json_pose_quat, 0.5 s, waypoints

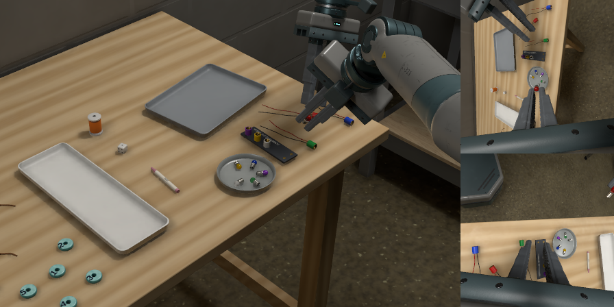R 547 -359 118, 23 42 -88, 87 31 37, 26. L 612 -181 201, 28 -50 -82, -64 53 -55, 9. Camera 942 858 956, -15 -78 -61, -98 17 1
{"right": {"position": [0.547, -0.359, 0.118], "rotation": [0.019, -0.535, -0.809, -0.245], "gripper": 0.026}, "left": {"position": [0.612, -0.181, 0.201], "rotation": [0.033, -0.377, 0.875, -0.301], "gripper": 0.009}}

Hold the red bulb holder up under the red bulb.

{"right": {"position": [0.523, -0.435, 0.073], "rotation": [-0.093, -0.324, -0.941, -0.034]}, "left": {"rotation": [0.035, -0.376, 0.875, -0.301], "gripper": 0.007}}
